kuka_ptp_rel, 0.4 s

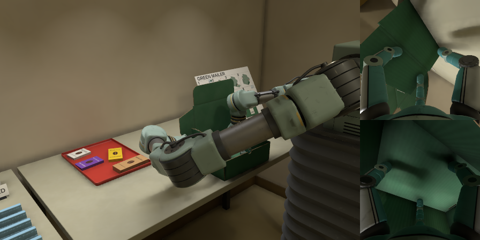R joints 65 15 -82 82 99 -105 12, 507 -36 796, 0 1 -100, 5 100 1, 124, tips 0 -71 146, 61 34 146, -59 34 146. L joints 50 45 -61 77 143 -72 -72, 531 162 866, 5 -86 -51, 16 51 -84, 84, tips 0 50 147, 43 -25 147, -44 -24 146. Torso joints 382. Base. Camera -221 874 1367, 72 -61 -33, -65 -76 -3

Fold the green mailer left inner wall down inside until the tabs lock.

R: PTP_REL {A1 -0.04, A2 0.05, A3 0.07, A4 -0.10, A5 -0.01, A6 0.06, A7 -0.19}
R: GRIP(125.4)
R: SET_index({index_x -1.0, index_y 1.0, index_z 0.1})
R: SET_middle({middle_x -0.9, middle_y 1.0, middle_z -0.9})
L: PTP_REL {A1 6.42, A2 0.25, A3 -7.98, A4 13.70, A5 -20.10, A6 12.24, A7 15.98}
L: GRIP(84.0)
L: SET_middle({middle_x 1.0, middle_y -0.3, middle_z 0.0})
